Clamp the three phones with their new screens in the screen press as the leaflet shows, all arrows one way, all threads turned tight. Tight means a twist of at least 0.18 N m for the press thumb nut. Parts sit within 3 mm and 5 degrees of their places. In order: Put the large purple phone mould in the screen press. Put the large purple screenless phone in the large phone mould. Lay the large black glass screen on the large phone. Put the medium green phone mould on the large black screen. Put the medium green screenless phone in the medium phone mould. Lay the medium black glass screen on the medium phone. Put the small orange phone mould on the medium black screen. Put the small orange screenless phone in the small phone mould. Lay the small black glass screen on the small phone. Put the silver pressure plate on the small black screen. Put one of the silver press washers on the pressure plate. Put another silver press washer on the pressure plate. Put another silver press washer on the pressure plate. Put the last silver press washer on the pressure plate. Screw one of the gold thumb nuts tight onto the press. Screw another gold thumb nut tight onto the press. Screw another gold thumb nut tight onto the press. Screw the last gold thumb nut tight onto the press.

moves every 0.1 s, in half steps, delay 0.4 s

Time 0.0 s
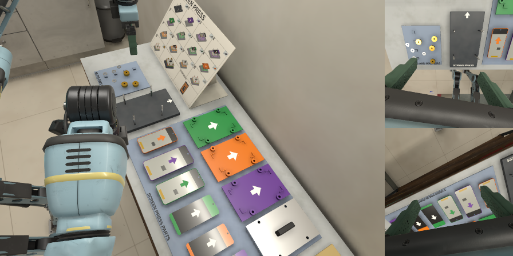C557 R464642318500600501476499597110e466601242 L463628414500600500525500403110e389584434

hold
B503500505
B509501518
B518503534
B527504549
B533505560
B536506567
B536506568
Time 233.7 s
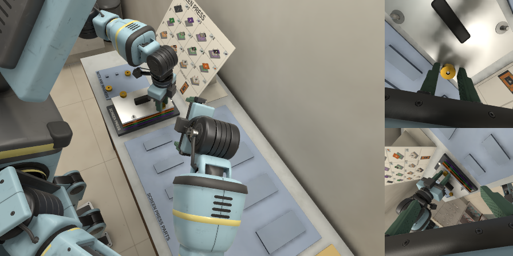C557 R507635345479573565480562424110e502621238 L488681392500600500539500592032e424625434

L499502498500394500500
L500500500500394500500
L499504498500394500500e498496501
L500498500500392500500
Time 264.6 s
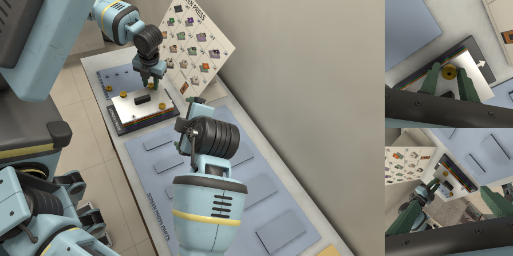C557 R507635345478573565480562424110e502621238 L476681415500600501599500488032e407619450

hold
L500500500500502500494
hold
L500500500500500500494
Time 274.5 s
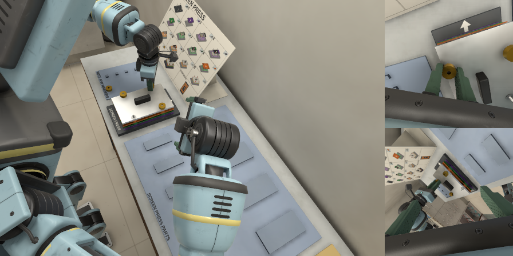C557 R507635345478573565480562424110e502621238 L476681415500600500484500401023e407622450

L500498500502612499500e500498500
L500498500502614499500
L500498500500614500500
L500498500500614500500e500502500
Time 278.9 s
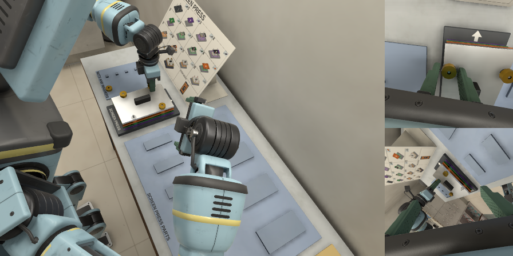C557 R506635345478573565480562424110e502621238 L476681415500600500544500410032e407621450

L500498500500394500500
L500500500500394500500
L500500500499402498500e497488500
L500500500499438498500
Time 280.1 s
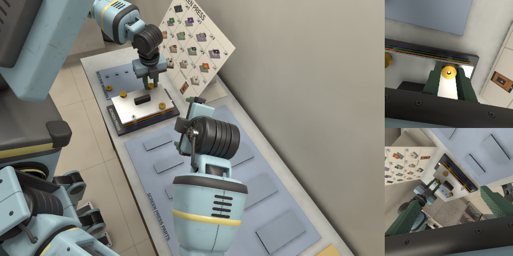C557 R507635345478573565480562424110e502620238 L476681415500600500590500543026e407617449

L500498500500506500500
L500498500500544500500
L500498500500582500500
L500498500502602499500
L500498500502604499500e498502501
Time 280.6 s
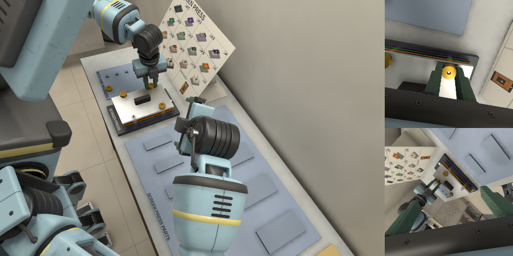C557 R507635345478573565480562424110e502620238 L476681415500600500590500543023e407617449

L500498500500604500500
L500498500500606500500
L500498500500606500500
L500498500502604499500e498500501
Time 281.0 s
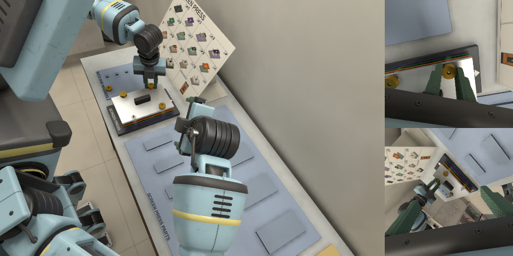C557 R507635345478573565480562424110e502620238 L476681415500600500600500493023e407620450

L500498500502604499500
L500498500500606500500
L500498500501606502500e500502500
L500498500503606500500
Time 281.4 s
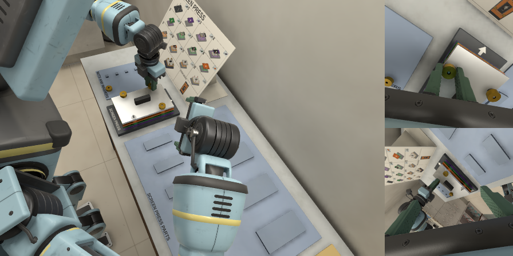C557 R507635345478573565480562424110e502620238 L476681415500600500566500425023e407621450

L500498500502606499500
L500498500500606500500e498504501
L500498500500604500500
L500498500502604499500
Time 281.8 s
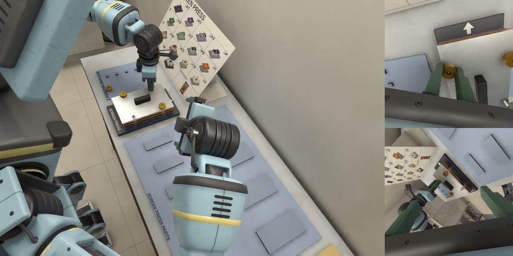C557 R507635345478573565480562424110e502621238 L476681415500600500495500400023e407622450

L500498500502606499500e500500500
L500498500502606499500
L500498500502606499500
L500498500502606499500e498502501
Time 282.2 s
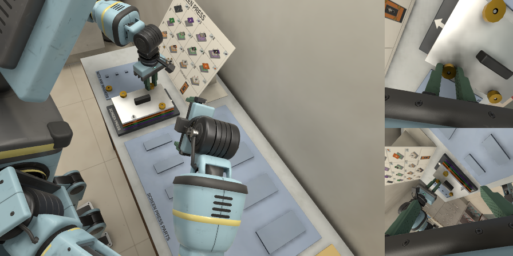C557 R507635345478573565480562424110e502621238 L476681415500600500420500440023e407624450

L500498500502604499500
L500498500502604499500
L500498500502606499500e500500500
L500498500500604500500
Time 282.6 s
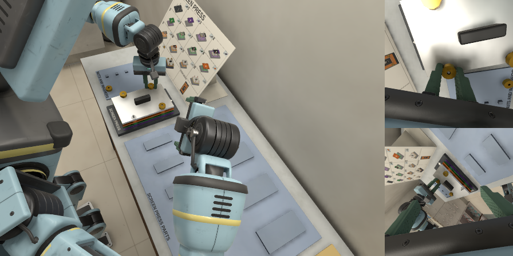C557 R507635345478573565480562424110e502621238 L476681415500600500401500514023e407624450

L500498500500596500500
L500498500502586499500
L500498500502574499500e500496500
L500498500500564500500
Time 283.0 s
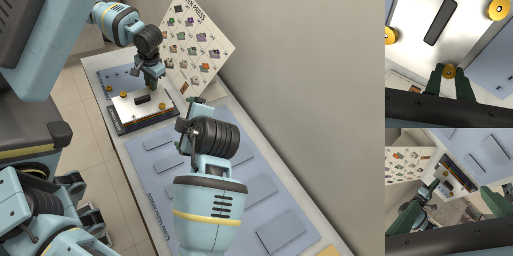C557 R507635345478573565480562424110e502621238 L476681415500600500432500573023e407625450

L500498500500552500500
L500498500500542500500
L500498500500526500500
hold
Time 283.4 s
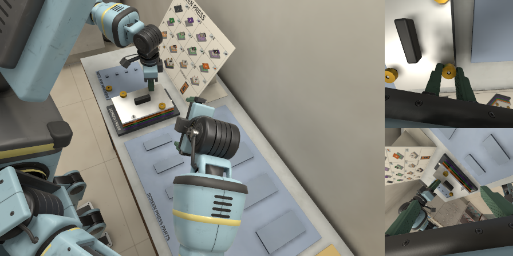C557 R507635345478573565480562424110e502621238 L476681415500600500488500599023e407626450

hold
L500498500500502500512
hold
hold
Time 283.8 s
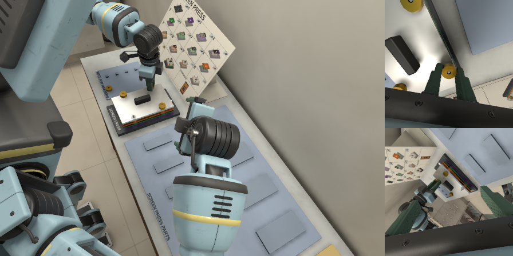C557 R507635345478573565480562424110e502621238 L476681415500600500517500598024e407626450

hold
hold
L497498500500496500500
L493496501500492500500
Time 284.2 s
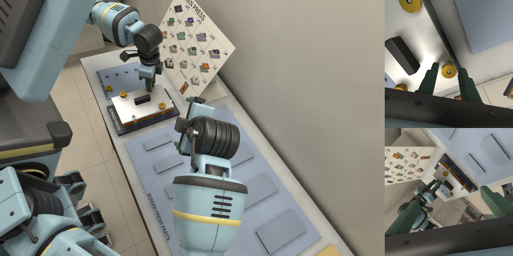C557 R507635345478573565480562424110e502621238 L476680415500600500519500598036e407626450

L487490503500488500500
L481484503500482500500
L476488503500472500500
L469498504500466500500e478492514
L467504505500464500500e478496514
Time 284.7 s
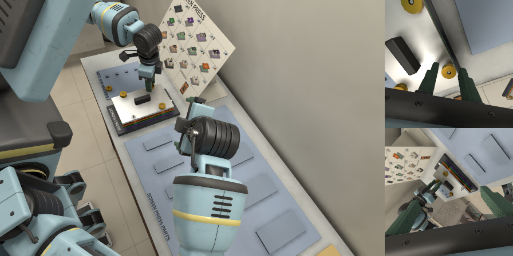C557 R507635345478573565480562424110e502621238 L475680415500600500515500599036e406625451

L467506505500464500500e472496517
L467506505500464500500
L467506505498462501500
L466508506498462501500
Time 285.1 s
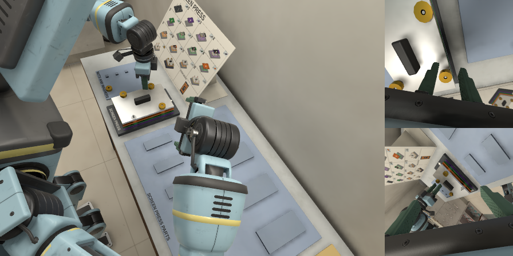C557 R507635345478573565480562424110e502621238 L470678416501600500497500600036e403624453

L467508505500464500500
L466508503500464500500
L466508503500464500500
L467506505500462500500
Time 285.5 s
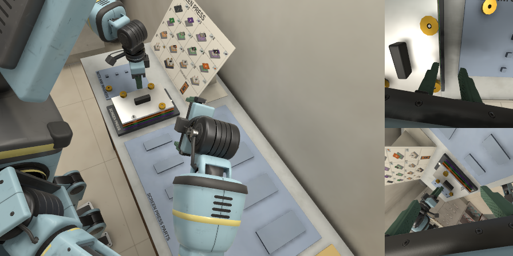C557 R507635344478573565480562424110e502621238 L463679417500600500470500595036e397624457

L467506505498462501500
L466508506498464501500e470496511
L467508505501464502500
L467506505500462500500
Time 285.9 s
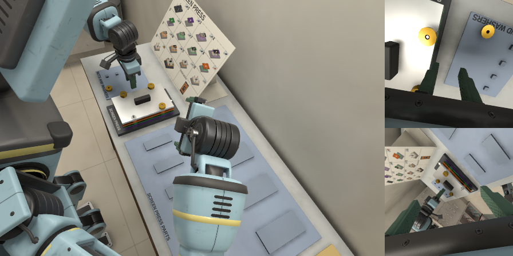C557 R507635345478573565480562424110e502621238 L456681418501600500445500584036e391625460

L466508503500462500500
L466506503500464500500
L467508505498464501500
L467508505498462501500
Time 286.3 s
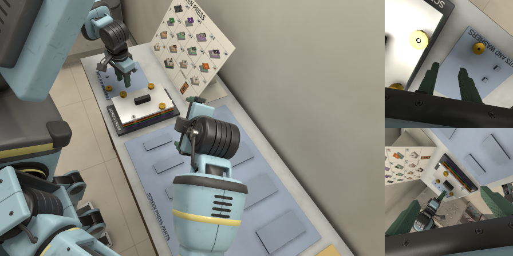C557 R506635345479573565480562424110e502620238 L448682419500600501422500562036e383625463

L467506505500464500500
L467506505500466500500
L470506505500468500500
L479504503500474500500
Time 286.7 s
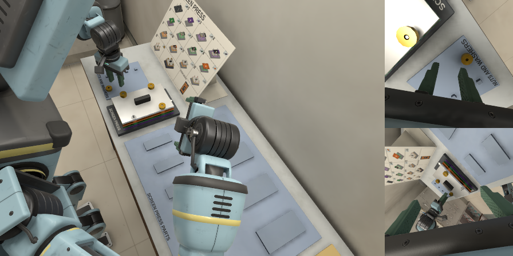C557 R507635344478573565480562424110e502620238 L441684420500600500409500542036e378626464

L486502502500484500500e490496501
Le497494500
hold
L500498500500500500500
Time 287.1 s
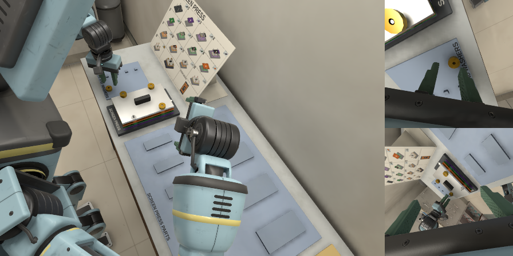C557 R506635345478573565480562424110e502620238 L434685421501600500401501517036e371627465

hold
L500502500
L500508500
L500518500
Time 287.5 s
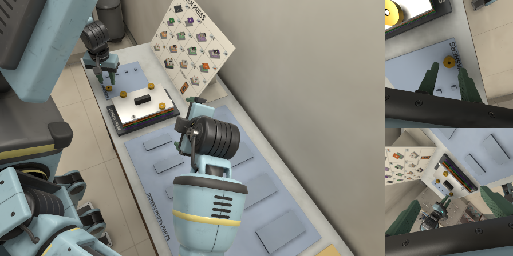C557 R507634344479573565480562424110e502621238 L432685421500600500400500509036e369627466

L500532500500498500500
L500540500
L500538500
L500528500
